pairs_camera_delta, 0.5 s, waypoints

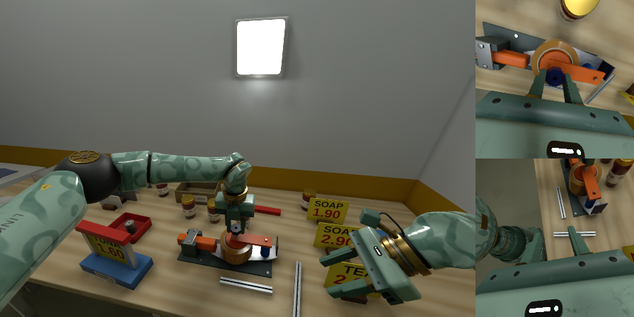R 195 246 348, -69 58 42, 18 -43 89, 50. L -6 219 519, 1 91 42, 99 5 -14, 32. Base. Camera 1358, 0 -91 -42

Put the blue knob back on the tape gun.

R: position x=+0 y=+0 z=+0 | L: position x=+1 y=+2 z=+2 grip=-32 | base forward=+0 left=+0 turn_left=+0.0
